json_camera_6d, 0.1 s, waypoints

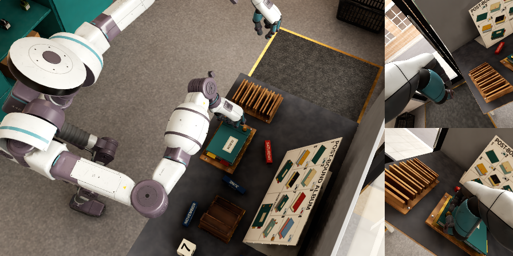R 153 -20 1683, 0 47 88, 93 32 -18, 3, tips 23 40 134, 27 73 136, 8 55 82. L 288 -381 1636, 1 49 87, -87 -43 25, 2, tips 21 -41 153, 24 -74 155, 9 -54 92. Base. Camera 2372, -1 -49 -87
{"right": {"position": [0.153, -0.020, 1.683], "rotation": [0.370, -0.822, 0.434, 0.929, 0.325, -0.177], "gripper": 0.003, "thumb": [0.023, 0.040, 0.134], "index": [0.027, 0.073, 0.136], "middle": [0.008, 0.055, 0.082]}, "left": {"position": [0.288, -0.381, 1.636], "rotation": [-0.493, 0.759, -0.425, -0.870, -0.427, 0.247], "gripper": 0.002, "thumb": [0.021, -0.041, 0.153], "index": [0.024, -0.074, 0.155], "middle": [0.009, -0.054, 0.092]}, "base": [0.000, 0.000, 0.000]}

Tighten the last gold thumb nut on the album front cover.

{"right": {"position": [0.150, -0.022, 1.684], "rotation": [0.846, -0.469, 0.254, 0.533, 0.736, -0.416], "gripper": 0.001, "thumb": [0.025, 0.049, 0.130], "index": [0.029, 0.063, 0.131], "middle": [0.008, 0.056, 0.079]}, "left": {"position": [0.289, -0.381, 1.635], "rotation": [-0.490, 0.760, -0.427, -0.872, -0.425, 0.243], "gripper": 0.003, "thumb": [0.022, -0.041, 0.153], "index": [0.024, -0.074, 0.155], "middle": [0.009, -0.054, 0.093]}, "base": [0.000, 0.000, 0.001]}
